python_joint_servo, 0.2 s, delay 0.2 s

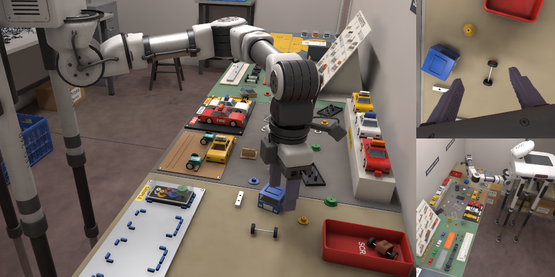R joints -16 97 88 97 84 92 87, 687 -283 900, 1 1 -100, 21 -98 -1, 65. Torso joints 588. Base. Camera 549 -859 1322, -1 88 -47, 100 1 1
arm.servo_j([-0.277, 1.685, 1.535, 1.690, 1.469, 1.603, 1.512])
arm.gripper.move(0.065)
torso.move(0.588)
base.move(0.000, 0.000, 0.000)

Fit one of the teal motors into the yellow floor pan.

arm.servo_j([-0.412, 1.676, 1.507, 2.080, 1.456, 1.585, 1.514])
torso.move(0.587)
